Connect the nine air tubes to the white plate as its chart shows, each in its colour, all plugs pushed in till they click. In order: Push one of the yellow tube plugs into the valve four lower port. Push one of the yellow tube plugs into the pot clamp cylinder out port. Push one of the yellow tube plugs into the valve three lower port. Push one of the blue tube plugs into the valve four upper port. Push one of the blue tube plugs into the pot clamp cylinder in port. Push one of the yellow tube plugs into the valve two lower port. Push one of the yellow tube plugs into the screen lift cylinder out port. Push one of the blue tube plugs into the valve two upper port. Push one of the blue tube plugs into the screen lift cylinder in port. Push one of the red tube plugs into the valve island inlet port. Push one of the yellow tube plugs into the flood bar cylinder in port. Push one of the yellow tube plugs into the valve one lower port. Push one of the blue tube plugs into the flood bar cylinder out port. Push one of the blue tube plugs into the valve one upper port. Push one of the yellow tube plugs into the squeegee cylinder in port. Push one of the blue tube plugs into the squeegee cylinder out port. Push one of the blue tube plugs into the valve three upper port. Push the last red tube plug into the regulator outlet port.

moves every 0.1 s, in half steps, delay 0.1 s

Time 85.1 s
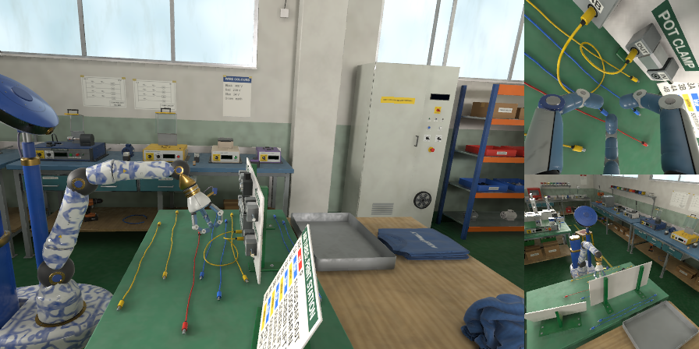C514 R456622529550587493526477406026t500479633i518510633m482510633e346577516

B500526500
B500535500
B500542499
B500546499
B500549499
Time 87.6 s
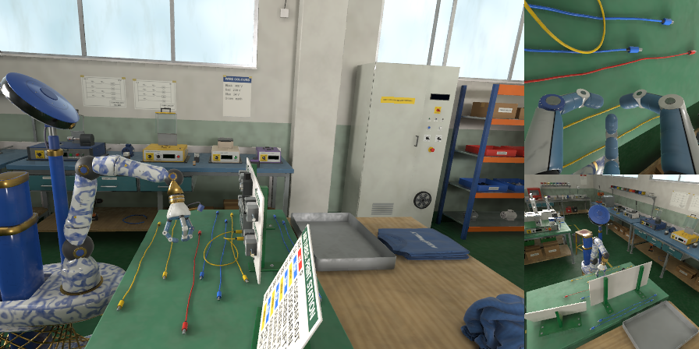C514 R425639530520588457444474421026t500479633i518510633m482510633e332574553

R454546417485552492500
R471548441487536493500
R488542463492520497500
R496530480496510498500
R499516490498506498500
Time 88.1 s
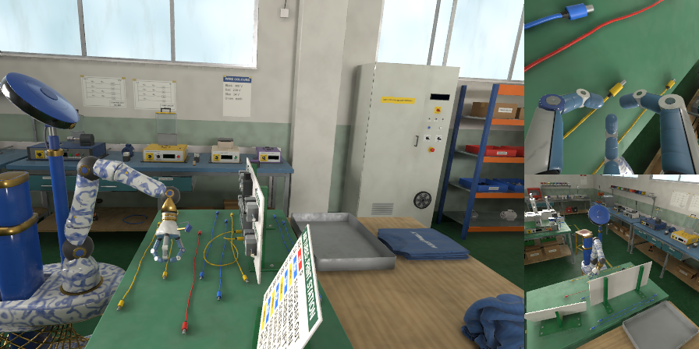C514 R417650513508582444420471447026t500479633i518510633m482510633e334575553

R500506498
R500502500
hold
hold
R503516488500494500500
R503530475500488500500
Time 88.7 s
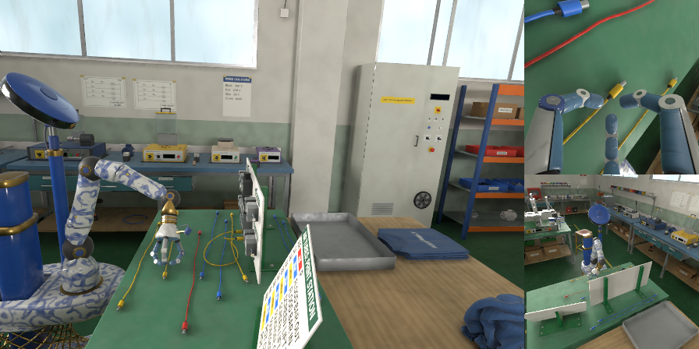C514 R417652513507582443419472449026t500479633i518510633m482510633e335575554

R501534478500490500500t500502499i497498498m503498498
R499526488t500501500i499500500m501500500
R499516494500498500500
hold
Ri501500500m499500501
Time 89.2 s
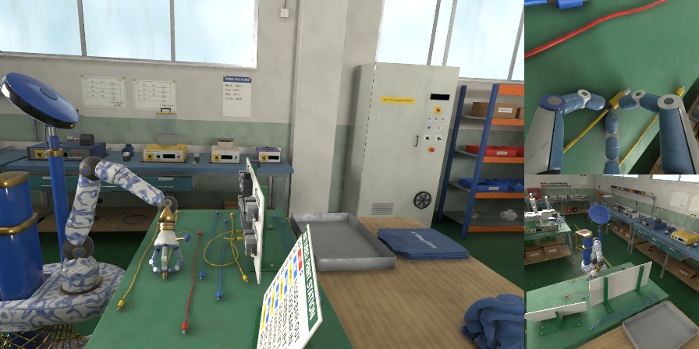C514 R418657509512582444422472443023t500481631i517510632m484510632e336575554

hold
Rt500502501i498498500m501499501
Rt500504501i496497500m503498501
Rt500505501m503497501
Rt500505500i495498500m503497500
Rt500504500i499500500m503496500
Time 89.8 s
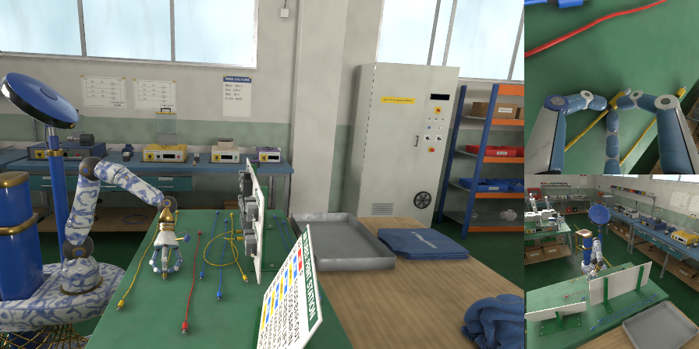C514 R418657509512582444422473443016t500485632i514508633m487509633e336575553

Rt500504500m504497500
R500508498t500504500m503497500
Rt500504500i500501500m504497500
Rt500504501m499499500
Rt500500499i498499499m501497498
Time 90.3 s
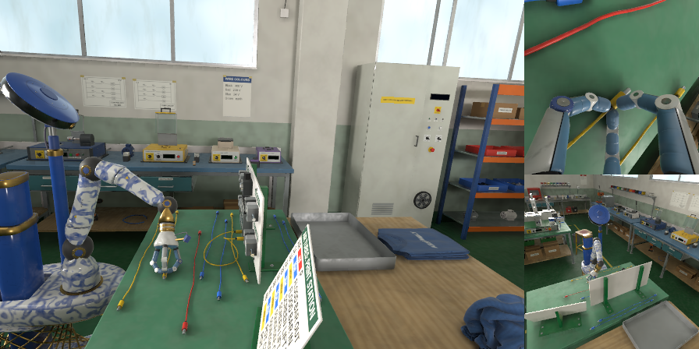C514 R417658509511582444423472443010t500490632i515508632m491507633e336575554

Rt500502498i494497497m504495496
Rt500502498m505495497
Ri494497498
hold
hold
R507488505500494500500
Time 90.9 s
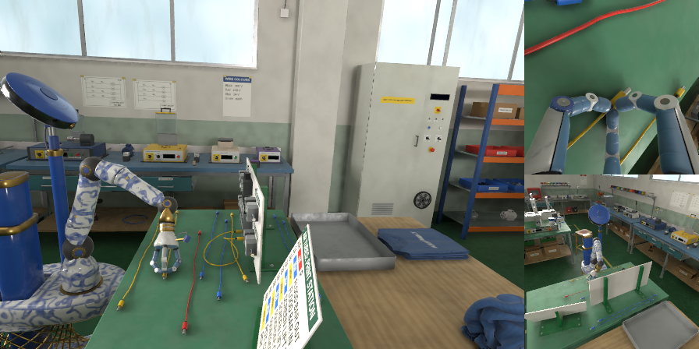C514 R417658509511582444423471443008t500490632i513507630m491507633e336575554

R516470516502486502500
R533458544504468504500t500503498
R553456572507452505500i499500500m503497497
R563454587506442503500
R567452591504436502500
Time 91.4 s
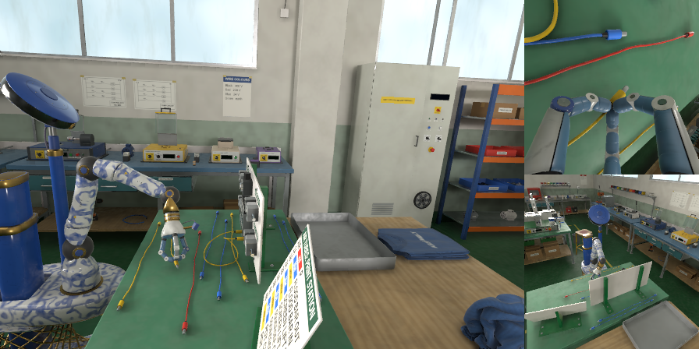C514 R426649520523584451442472424005t500490632i510506630m492506633e333575553

R567452591500434500500m504496497
R567454591498436496500
R567454591493438493500
R567452591491438491500
R569456589487438489500
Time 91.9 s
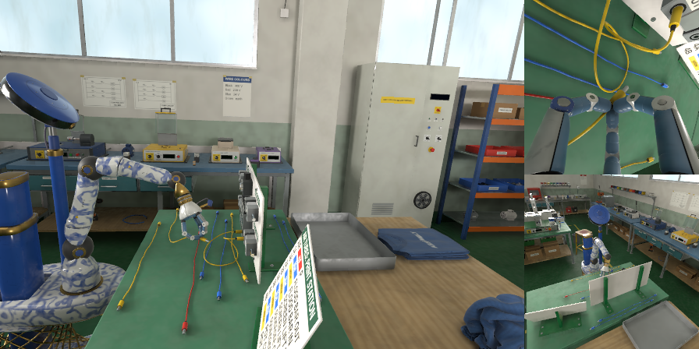C514 R445637545548582469493469405005t500490632i510506630m492506633e334575555

R568462585484440486500
R569480577484444484500
R566500563484450484500
R555520538486464487500
R538532514491478491500
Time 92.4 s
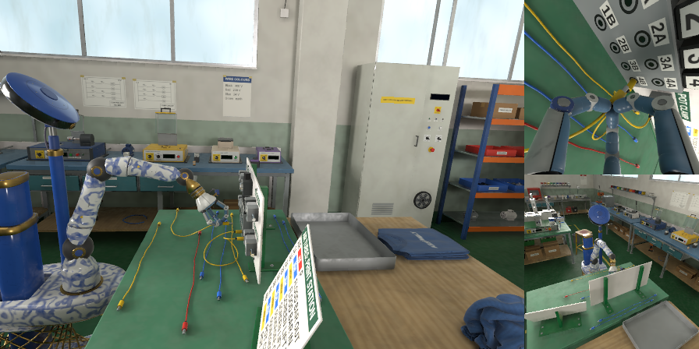C514 R463631566567573487534454418005t500490632i510506630m492506633e340577559

R522528501495488495500
R510516501500494496500
R504506500t500502499i500500501m503497498
R502504498500500498500
hold
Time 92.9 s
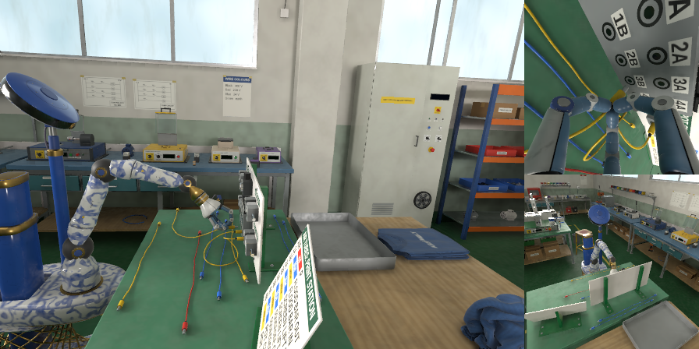C514 R467636567571570490539450422005t500490632i510506630m492506633e344578560

R500500500
hold
hold
R508496503499498508500
R519494504498496514500
R520500500499498510500
